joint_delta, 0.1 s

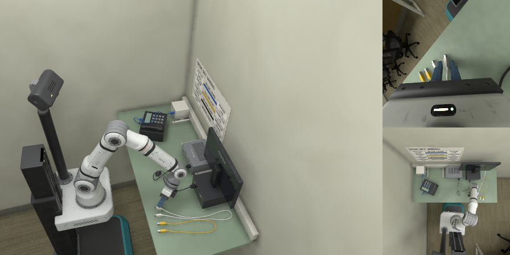R joints 17 21 113 -22 70 -150, 409 -191 35, -45 -22 -86, 48 76 -45, 18. Torso joints 427. Base. Camera 187 -1031 1458, 27 66 -70, 96 -28 10

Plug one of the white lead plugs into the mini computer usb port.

R500512503496484504500 B500500500
